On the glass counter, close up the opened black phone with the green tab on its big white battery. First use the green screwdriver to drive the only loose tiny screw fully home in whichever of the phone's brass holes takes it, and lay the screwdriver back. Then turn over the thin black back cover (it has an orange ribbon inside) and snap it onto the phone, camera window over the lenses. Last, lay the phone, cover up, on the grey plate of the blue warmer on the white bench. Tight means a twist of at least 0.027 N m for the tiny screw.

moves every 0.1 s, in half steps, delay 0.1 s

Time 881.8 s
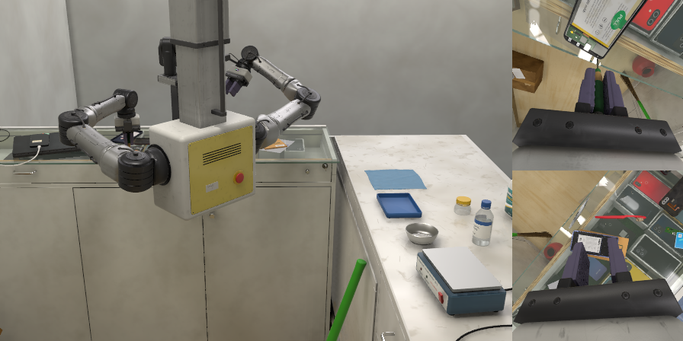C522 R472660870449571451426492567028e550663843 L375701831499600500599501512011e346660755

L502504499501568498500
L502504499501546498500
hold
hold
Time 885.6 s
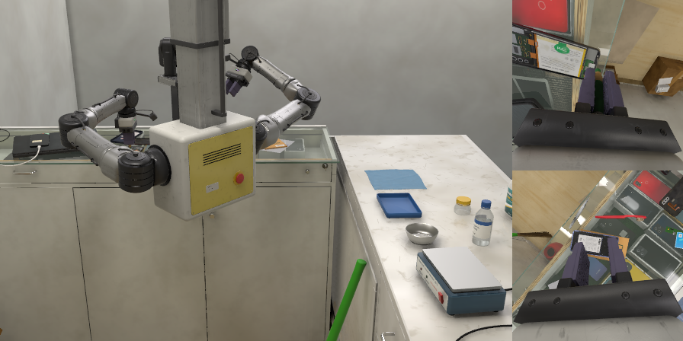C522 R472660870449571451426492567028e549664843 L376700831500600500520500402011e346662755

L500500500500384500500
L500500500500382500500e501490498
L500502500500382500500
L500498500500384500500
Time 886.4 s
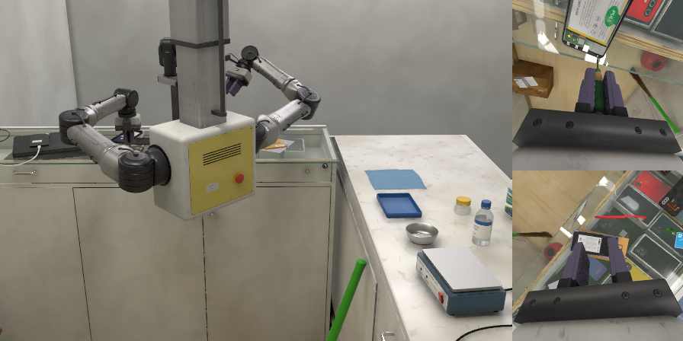C522 R472660870449571451426492567028e549664843 L376700831500600500595500530011e347659755

L500500500500382500500
L500498500500384500500
L500500500500384500500e502488499
L500500500500384500500
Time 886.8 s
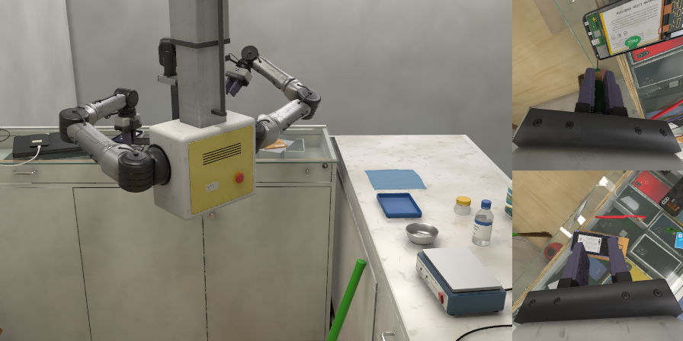C522 R472660870449571451426492567028e550664843 L376700831500600500542500591011e347657755

L500500500502384501500
L500500500500382500500
L500500500500382500500e502486499
L500500500500392500500
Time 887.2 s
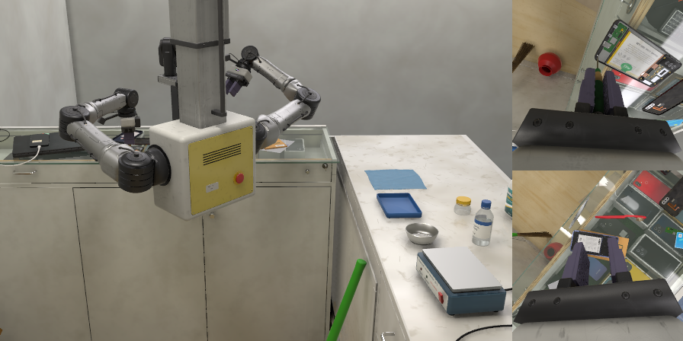C522 R472660870449571451426492567028e550664843 L376700831500600500470500595011e347656755

L500498500500430500500
L500500500500472500500
hold
hold
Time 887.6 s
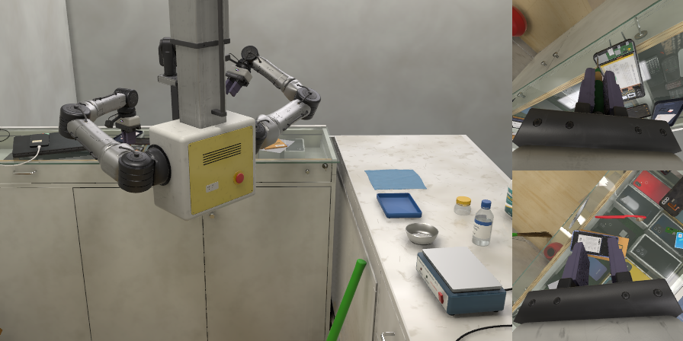C522 R472660870449571451426492567028e550664843 L376700831500600500426500568011e348654755

L500502500
L499504502
L499506502
L500504500
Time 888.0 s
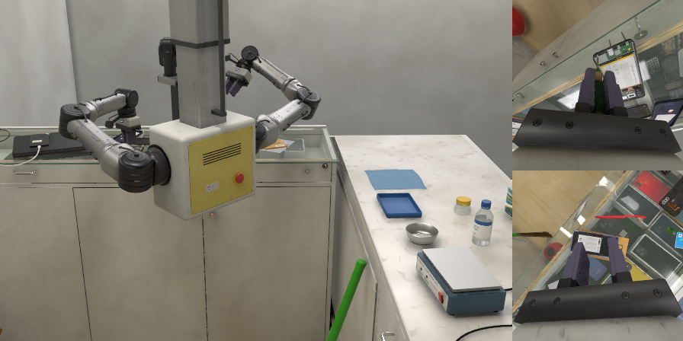C522 R472660870449571451426492567028e550664843 L376701831500600500427500568011e348654755

hold
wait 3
L500500500
hold
L499500498
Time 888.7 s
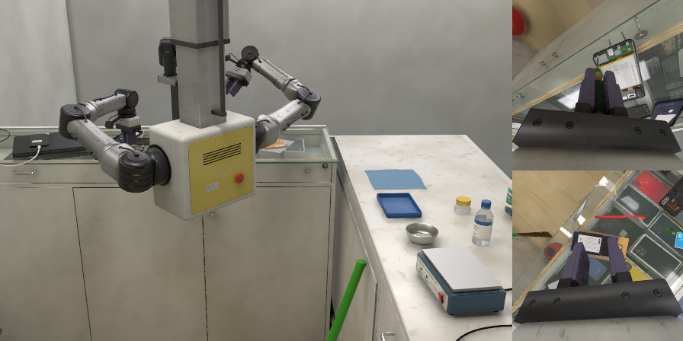C522 R472660870449571451426492567028e550664843 L376700831500600500427500568011e348654755

hold
L501502498
hold
L500502500
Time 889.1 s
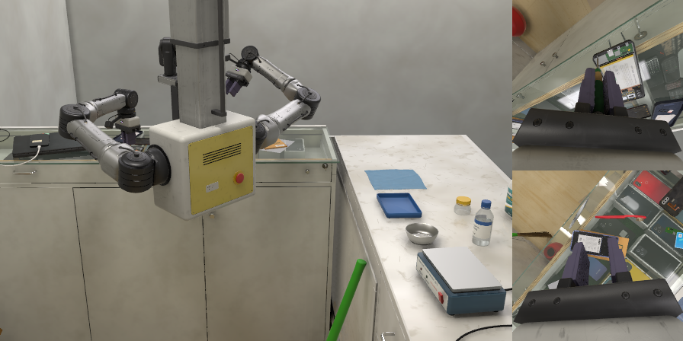C522 R472660870449571451426492567028e550664843 L376700831500600500427500568011e347654754

hold
hold
hold
L500500500
hold
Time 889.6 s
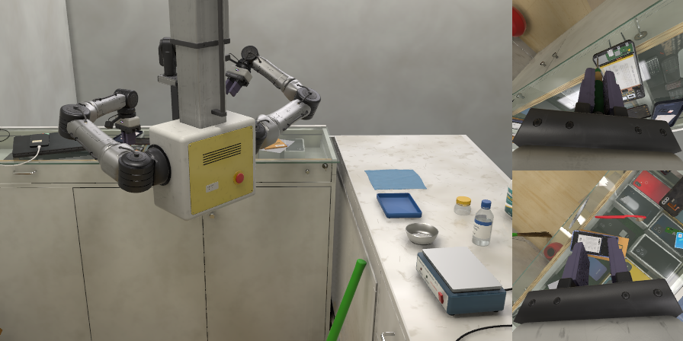C522 R472660870449571451426492567028e550664843 L376700831500600500427500568011e347654755

L502500501
hold
L502502501
L500502500
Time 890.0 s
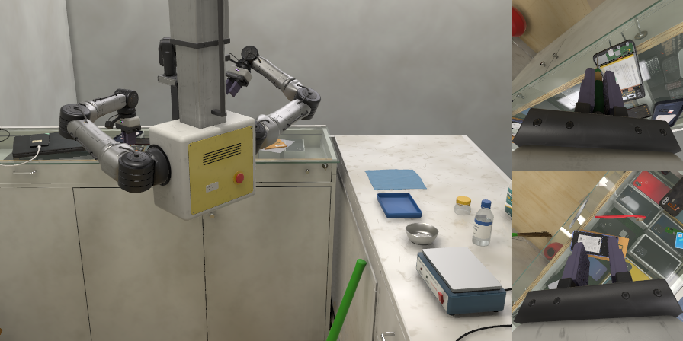C522 R472660870449571451426492567028e550664843 L376700831500600500427500568011e348654755

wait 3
L500498500
hold
hold
L500502500
hold
hold
L498502499
hold
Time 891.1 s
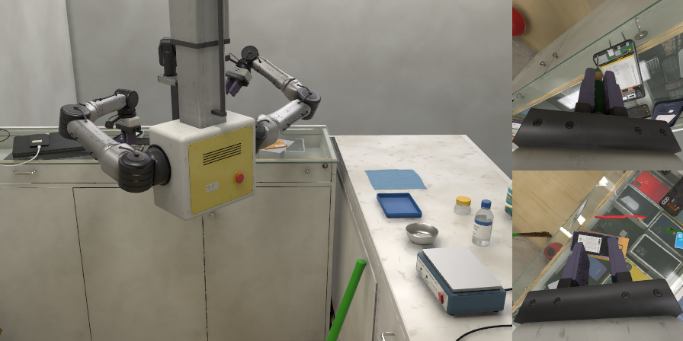C522 R472660870449571451426492567028e550664843 L376701831500600500427500568011e348654755

hold
L500502500
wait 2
L500504500
L501506498500508500500
L501506498500544500500e498504499
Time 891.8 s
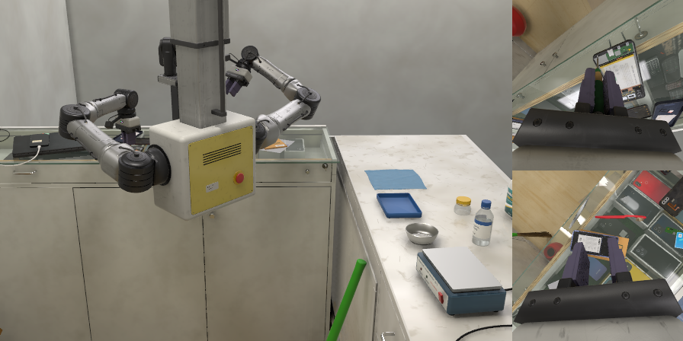C522 R472660870449571451426492567028e550664843 L376701831500600500427500568011e347654755

L501506498500586500500
L501506498500610500500
L501506498500616500500e498512501
L500506500500616500500
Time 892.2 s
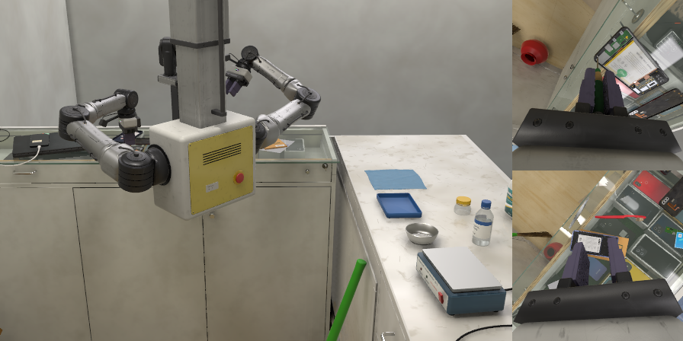C522 R472660870449571451426492567028e550664843 L376701831500600500478500598011e347656755

L500506500500616500500
L501506498500616500500e498508499
L501506498500616500500
L501506498499614502500
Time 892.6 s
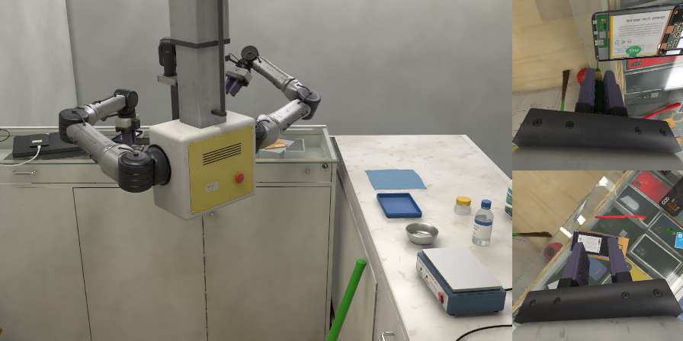C522 R472660870449571451426492567028e550664843 L376701831500600500557500582011e346658755

L501506498500614500500
L500506500500616500500e498510499
L500506500500616500500
L500506500500616500500
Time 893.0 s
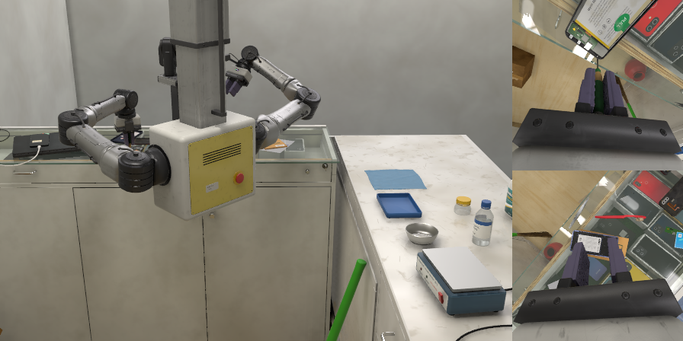C522 R472660870449571451426492567028e550664843 L376701831500600500599500515011e346660755

L501506498500616500500e498508499
L501506498500616500500
L500506500500616500500
L500506500500616500500
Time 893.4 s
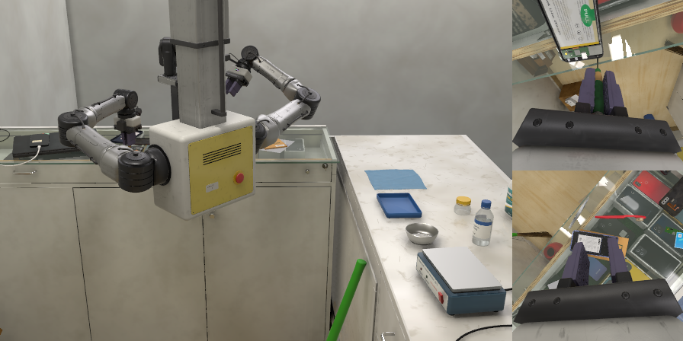C522 R472660870449571451426492567028e550664843 L376701831500600500579500438011e346662755

L500506500499614502500e500506500
L501506498500614500500
L501506498500616500500
L501506498500616500500e500504500
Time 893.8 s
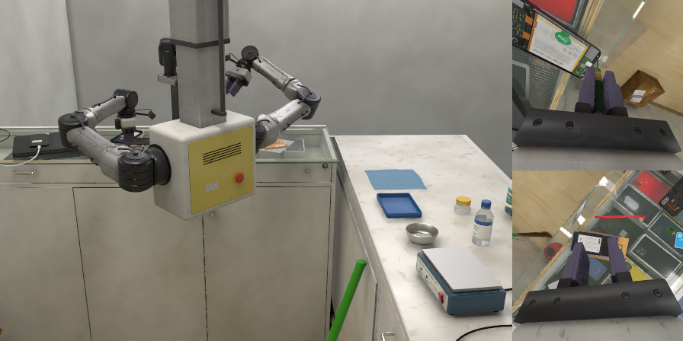C522 R472660870449571451426492567028e550663843 L376701831501600500509500400011e346663755

L500506500500616500500
L500506500500616500500
L501506498500616500500
L501506498499616502500e499504498
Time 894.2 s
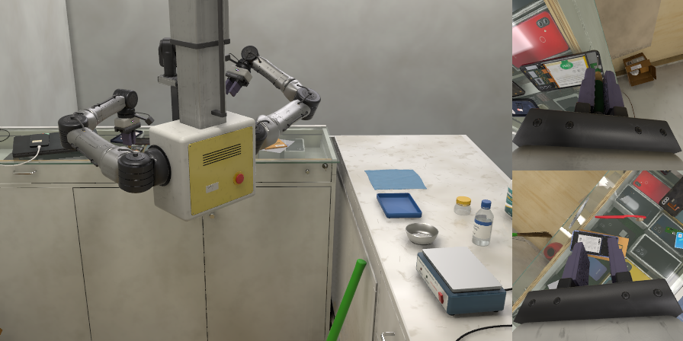C522 R472660870449571451426492567028e549664843 L376701831501600500433500425011e346664755

L501506498500616500500
L501506498500614500500
L500506500500608500500e499504498
L500506500499570502500
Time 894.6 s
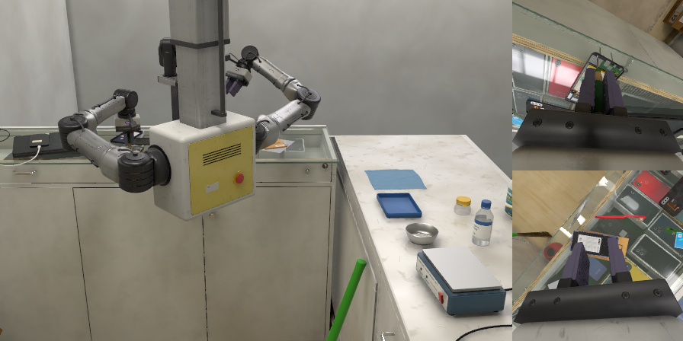C522 R472660870449571451426492567028e549664843 L376701831500600500400500497011e346665755

L500506500500528500500
L501506498500506500500
hold
hold
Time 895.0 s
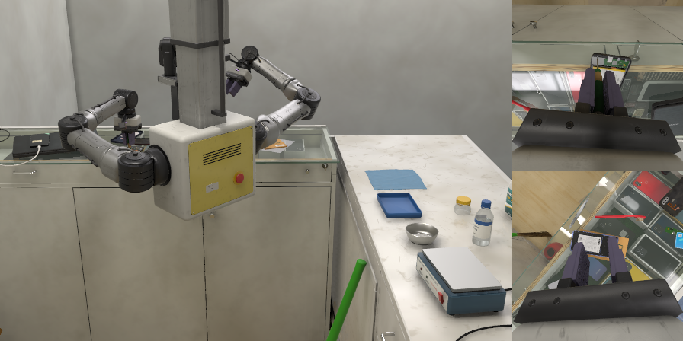C522 R472660870449571451426492567028e550664843 L376701831500600500402500518011e346664755

L500502500
L500498500498492499500
L500496500500454500500
L500496500500414500500
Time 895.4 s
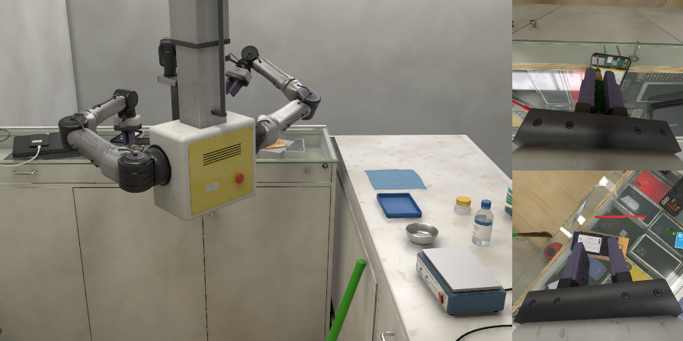C522 R472660870449571451426492567028e549664843 L376700831500600500400500506011e346664756

L500498500500392500500e500492500
L500500500500386500500
L500500500500386500500
L500502500500386500500
